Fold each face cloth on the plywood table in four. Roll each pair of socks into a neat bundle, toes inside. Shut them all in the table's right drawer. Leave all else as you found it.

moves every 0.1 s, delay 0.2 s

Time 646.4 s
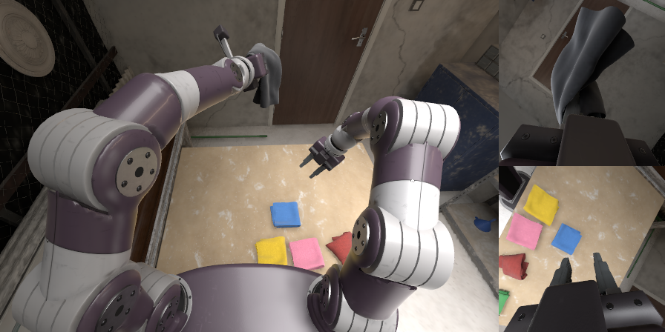C552 R552650363463593507437470571040e559553307 L508572398535531588412544519010e462540284 E500552

L499499498494494485500
L499499498494494485500
L499500498494494485500
L499499498494495485500
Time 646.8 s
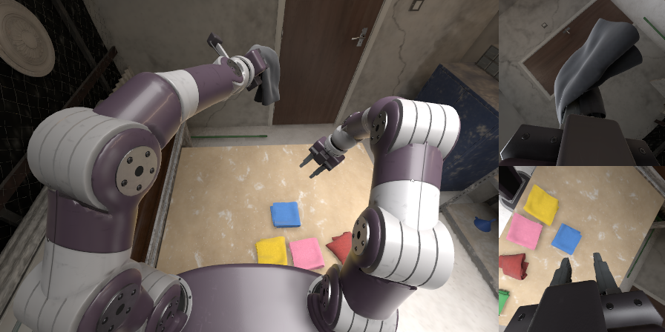C552 R552650363463593507437470571040e559553307 L509572398535532588424565507010e462540284 E500552

L499499499495495485500
L498499499495495485500
L499500498495495488500
L499499498496497491500
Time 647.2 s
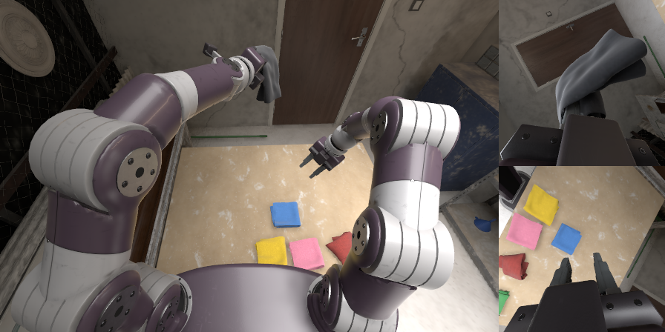C552 R552650363463593507437470571040e559553307 L509572398536531588441580495010e462540284 E500552

hold
L499499499500499498500
hold
L499499498500500500500
